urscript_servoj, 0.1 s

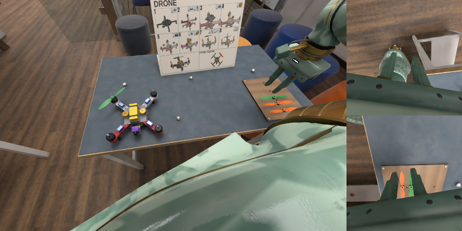R joints 124 120 -96 132 144 -138 -16, 240 -492 126, 1 2 -100, 99 -15 1, 27. L joints 83 87 -65 124 134 -120 -54, 374 403 122, 0 0 -100, 75 -67 0, 33. Torso joints 278. Base. Head -29 60. Camera 149 -32 436, 44 -24 -87, -48 -88 0
servoj([2.1569, 2.0872, -1.6759, 2.2976, 2.5208, -2.4070, -0.2795]) # right
rq_move(192) # right
servoj([1.4423, 1.5123, -1.1374, 2.1577, 2.3371, -2.0864, -0.9463]) # left
rq_move(179) # left
set_torso([0.278])
set_base([0.000, 0.000, 0.0000])
set_head([-0.4978, 1.0500])

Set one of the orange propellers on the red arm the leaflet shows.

servoj([2.0345, 2.2353, -1.5863, 2.2050, 2.4312, -2.3505, -0.4839]) # right
servoj([1.4468, 1.5108, -1.1404, 2.1570, 2.3385, -2.0891, -0.9440]) # left
set_head([-0.4958, 1.0495])
